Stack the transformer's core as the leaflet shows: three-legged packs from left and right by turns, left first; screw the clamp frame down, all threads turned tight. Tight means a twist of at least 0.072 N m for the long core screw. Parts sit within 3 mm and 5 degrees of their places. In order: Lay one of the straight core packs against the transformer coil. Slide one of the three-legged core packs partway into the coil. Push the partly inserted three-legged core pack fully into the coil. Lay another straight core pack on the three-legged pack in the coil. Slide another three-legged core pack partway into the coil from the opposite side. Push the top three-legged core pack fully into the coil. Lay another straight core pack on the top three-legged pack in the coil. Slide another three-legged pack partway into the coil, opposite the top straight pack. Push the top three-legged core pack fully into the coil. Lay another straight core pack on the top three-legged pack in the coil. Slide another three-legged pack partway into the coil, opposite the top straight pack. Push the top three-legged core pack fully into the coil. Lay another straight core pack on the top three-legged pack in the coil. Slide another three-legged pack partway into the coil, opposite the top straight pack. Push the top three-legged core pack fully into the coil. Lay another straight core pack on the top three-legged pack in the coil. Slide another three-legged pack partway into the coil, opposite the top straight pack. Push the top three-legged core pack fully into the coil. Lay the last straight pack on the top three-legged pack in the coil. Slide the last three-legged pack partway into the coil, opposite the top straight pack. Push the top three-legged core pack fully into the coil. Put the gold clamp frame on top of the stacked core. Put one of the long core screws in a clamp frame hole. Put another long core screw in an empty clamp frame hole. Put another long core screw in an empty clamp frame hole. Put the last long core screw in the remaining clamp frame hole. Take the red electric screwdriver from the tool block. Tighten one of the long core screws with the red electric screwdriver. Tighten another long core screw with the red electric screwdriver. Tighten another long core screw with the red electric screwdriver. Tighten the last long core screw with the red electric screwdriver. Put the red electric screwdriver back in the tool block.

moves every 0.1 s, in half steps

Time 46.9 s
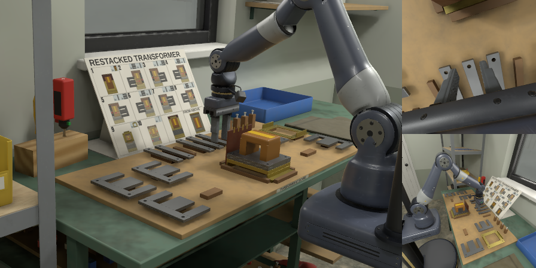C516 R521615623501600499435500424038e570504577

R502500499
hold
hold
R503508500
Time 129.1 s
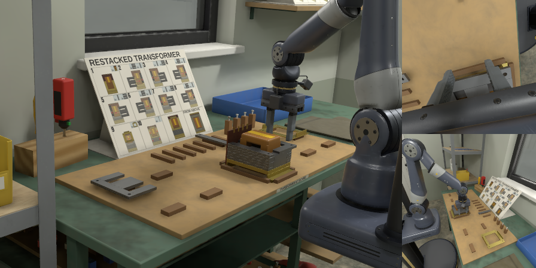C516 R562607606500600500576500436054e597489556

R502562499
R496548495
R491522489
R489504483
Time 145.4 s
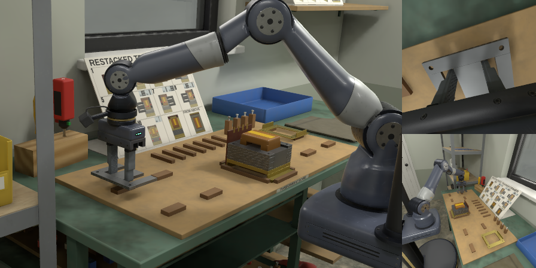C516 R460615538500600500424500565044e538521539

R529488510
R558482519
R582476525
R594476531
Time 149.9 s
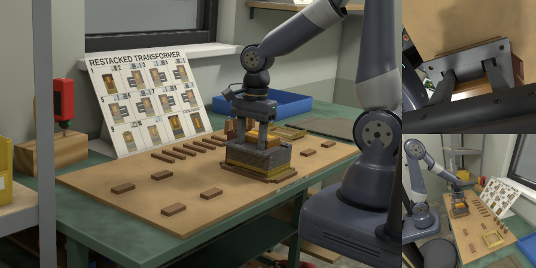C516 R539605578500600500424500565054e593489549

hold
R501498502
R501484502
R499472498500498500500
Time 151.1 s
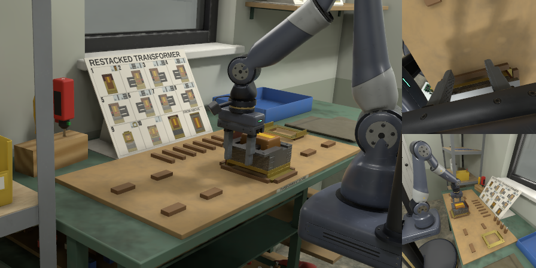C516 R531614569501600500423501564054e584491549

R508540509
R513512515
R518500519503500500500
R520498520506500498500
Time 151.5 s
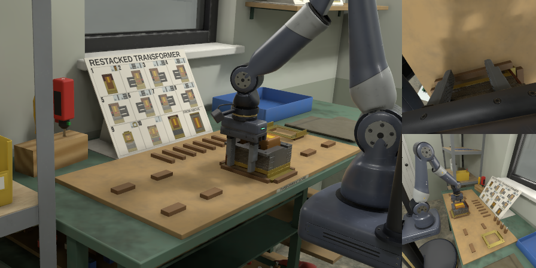C516 R533617572501600501423500564054e581492551

R517498520
R513498515
R509498511
R506498508
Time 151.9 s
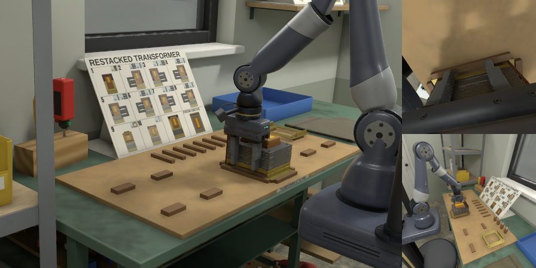C516 R535617575501600502423500564054e582492552

R505500503
R505500503
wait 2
R495484491498500501500
R486462483497500503500
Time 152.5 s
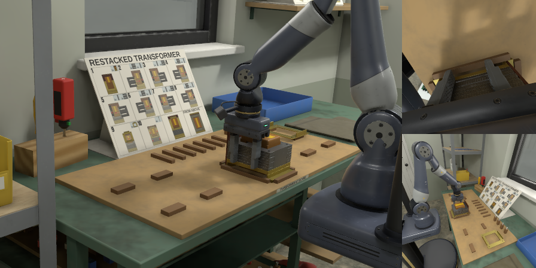C516 R534614573500600501424499565054e583492551

R484434487497500503500
R490412501
R512414527
R535430557
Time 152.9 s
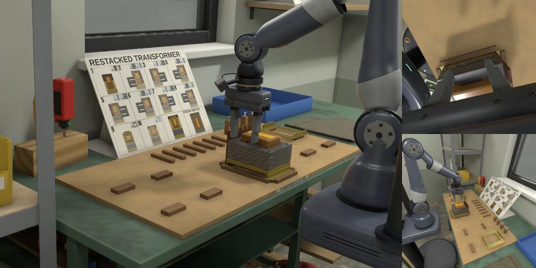C516 R535597576499600500424499565054e595489547

R550452578
R561472587499500498463
R563488590
R565498592
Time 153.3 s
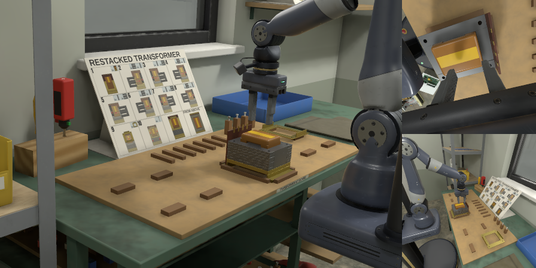C516 R548591595500600499424500565040e601488547

R566504594
R564508595
R562514595
R557522596503500500500
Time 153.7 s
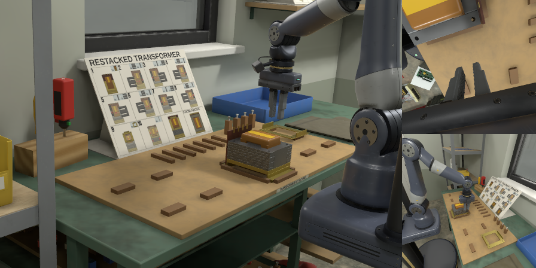C516 R562593616500600499424500565017e599489554

R553530594
R553534594
R554534595
R553532594
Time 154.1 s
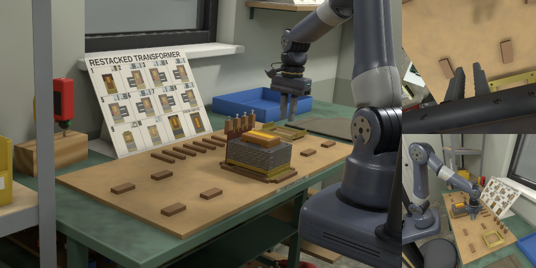C516 R573600636500600500424500565017e597493569

R553532594
R555532593
R552532592
R548532591
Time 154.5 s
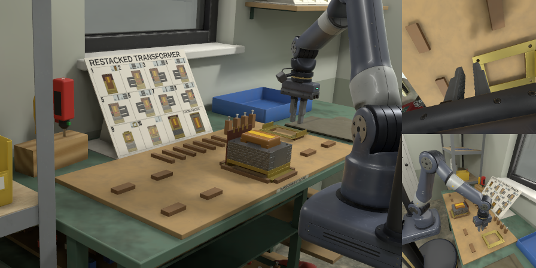C516 R585607657500600500424500565017e598500586

R539528574
R530522554
R516512528
hold
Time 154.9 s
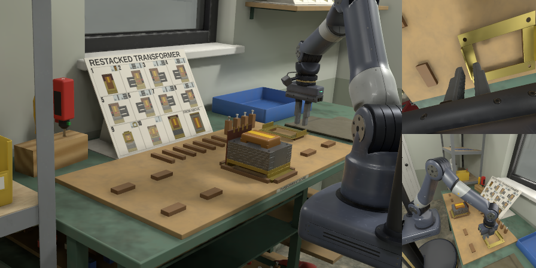C516 R590611666500600500424500565017e600507596

R500500500500498500500
hold
hold
R502498499
hold
hold
R500498497
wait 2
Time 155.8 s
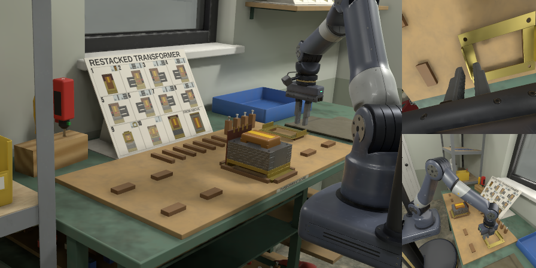C516 R590610666500600500423500564017e600507596

hold
R505520496
R509540495500502500500
R506538498
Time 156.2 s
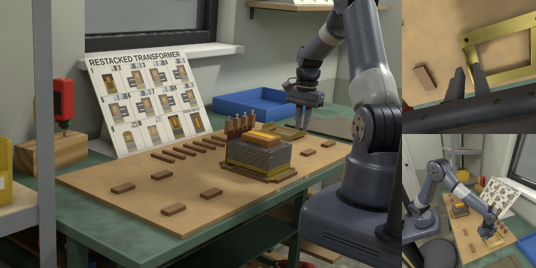C516 R591616666500600499424500565017e600508597

R502526499
R502514499
R502508499
hold
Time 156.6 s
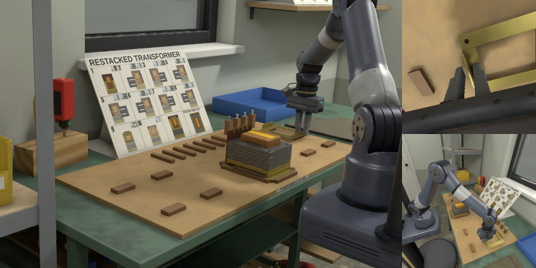C516 R591619666500600499424500565017e600509599

hold
R499498498500500500483
hold
hold
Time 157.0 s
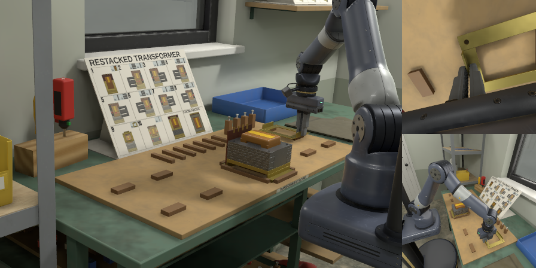C516 R591619666500600499424500565003e600510599

hold
R502496499
R502486499
R502476499
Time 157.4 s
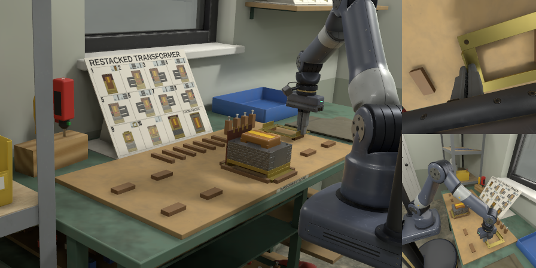C516 R591618666500600499424501565003e600509599

R500472500
R499474498
R500486497501500502500
R502494499
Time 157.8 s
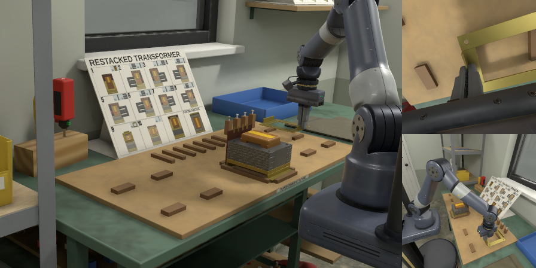C516 R591614666500600500424500565003e600507597

hold
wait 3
R499500498
hold
hold
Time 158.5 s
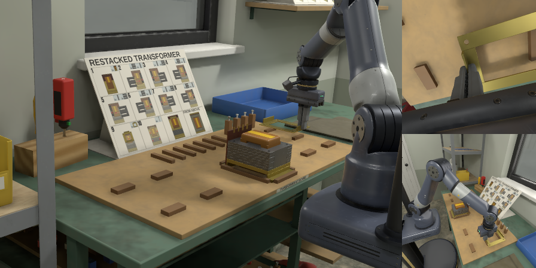C516 R591614666500600499424500565003e600508597

hold
R490486469
R480474439
R473462418
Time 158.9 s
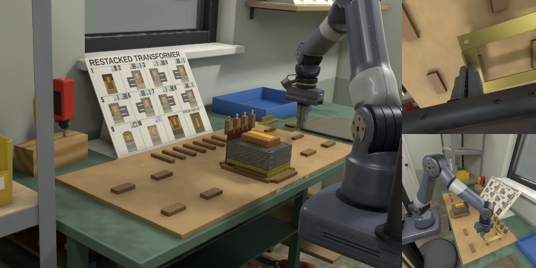C516 R588610657500600500424500565003e600504592

R470460405
R469460401
R467458399
R467458402500498500500
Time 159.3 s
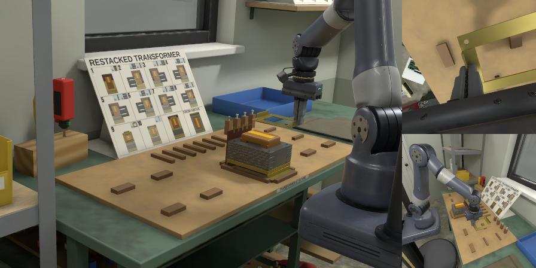C516 R581602636500600500424500565003e599494573

R467458402
R466460401
R467462402
R467466399
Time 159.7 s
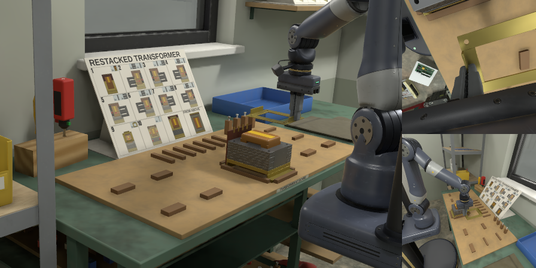C516 R573594614500600501423500564003e603488553

R468470397
R469476395
R469484395
R469498398
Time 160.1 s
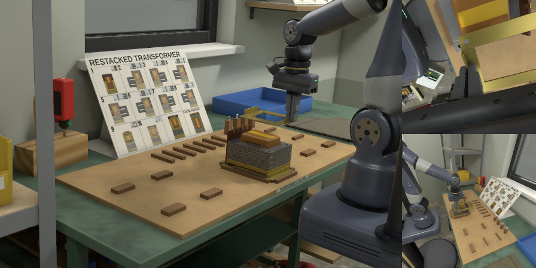C516 R566590591500600501423500564003e611487537

R466508403
R465514425
R470518449498502501500
R482512476
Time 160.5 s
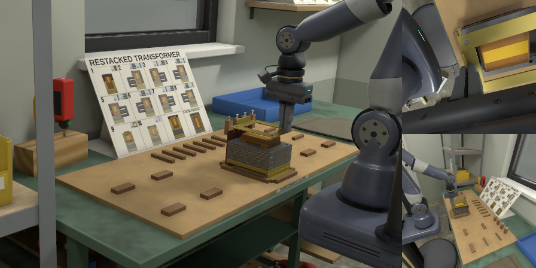C516 R559593576500600501424500564003e616488535

R492504494
hold
R500498500
hold
R501504502
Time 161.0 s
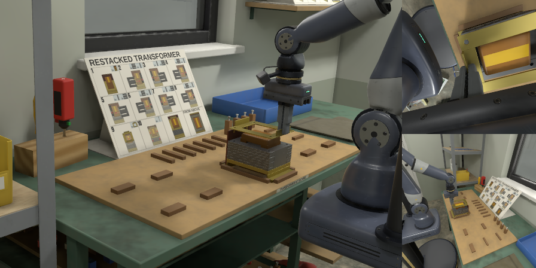C516 R559593576500600500424500565003e616488535

R501510502
R501514502
R500516503
R500518503
